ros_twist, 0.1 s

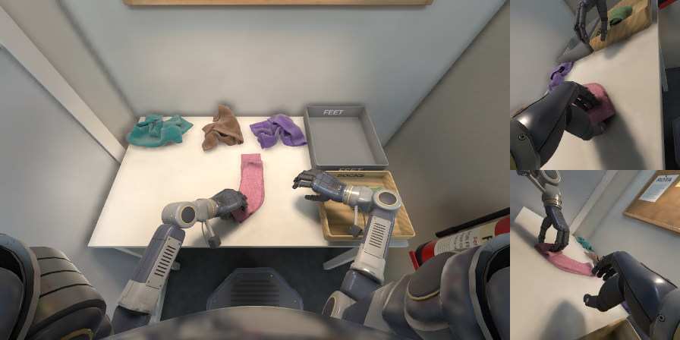R 406 -159 883, 29 50 -82, 42 71 57, 45, tips 15 16 124, 21 77 125, 4 77 125, -12 77 121, -28 79 109. L 356 64 821, 10 -13 -99, -60 78 -16, 38, tips 15 -20 124, 21 -73 125, 4 -73 125, -13 -74 122, -28 -76 109. Base. Head 0 58. Camera 100 0 1508, 53 0 -85, 0 -100 0

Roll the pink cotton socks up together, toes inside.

right_twist: {linear: {x: 0.000, y: 0.000, z: 0.000}, angular: {x: 0.00, y: 0.00, z: 0.00}}
right_gripper: {position: 0.045}
right_thumb: {thumb_x: 0.000, thumb_y: 0.000, thumb_z: 0.000}
right_index: {index_x: 0.000, index_y: 0.000, index_z: 0.000}
right_middle: {middle_x: 0.000, middle_y: 0.000, middle_z: 0.000}
right_ring: {ring_x: 0.000, ring_y: 0.000, ring_z: 0.000}
right_little: {little_x: 0.000, little_y: 0.000, little_z: 0.000}
left_twist: {linear: {x: 0.000, y: 0.000, z: 0.000}, angular: {x: 0.00, y: 0.00, z: 0.00}}
left_gripper: {position: 0.028}
left_thumb: {thumb_x: 0.000, thumb_y: 0.000, thumb_z: 0.000}
left_index: {index_x: 0.000, index_y: 0.000, index_z: 0.000}
left_middle: {middle_x: 0.000, middle_y: 0.000, middle_z: 0.000}
left_ring: {ring_x: -0.002, ring_y: 0.013, ring_z: 0.001}
left_little: {little_x: 0.000, little_y: 0.000, little_z: 0.000}
cmd_vel: {linear: {x: 0.000, y: 0.000}, angular: {z: 0.00}}
head: {pan: 0.00, tilt: 0.00}
